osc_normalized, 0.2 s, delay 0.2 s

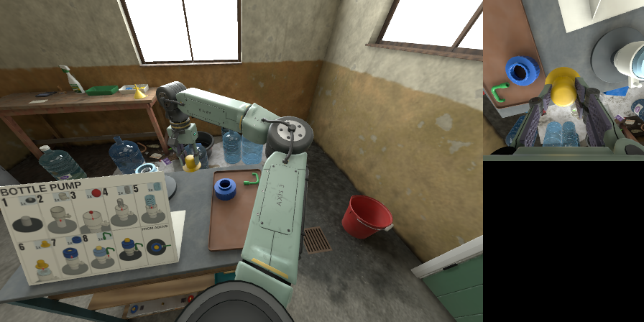R 749 146 176, -1 0 -100, 25 97 -1, 39. Base. Camera 240 -8 584, 76 -7 -65, -10 -100 0

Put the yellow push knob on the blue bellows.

[-0.002, 0.291, 0.053, 0.000, 0.000, 0.000, 0.40, 0.000, 0.000, 0.000]
